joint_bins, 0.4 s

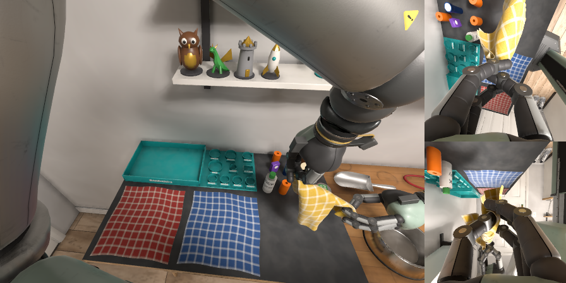R joints 104 70 -123 98 -45 60 -66, 451 -255 173, -21 85 -48, -96 -27 -7, 0, tips 0 -4 145, 23 -8 143, 0 11 149, -23 -6 143. L joints 150 -9 -121 104 -42 40 -137, 439 -89 303, 17 4 -98, -94 -29 -18, 0, tips 0 -6 139, 23 15 138, 0 -16 152, -23 15 139. Torso joints 789. Base. Camera 133 22 651, 69 23 -69, 31 -95 0

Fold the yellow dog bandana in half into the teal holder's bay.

151 142 136 148 106 103 140 0 128 128 128 128 128 128 128 128 128 128 128 128 123 126 127 131 129 121 131 0 128 128 128 128 128 128 128 128 128 128 128 128 128 128 128 128
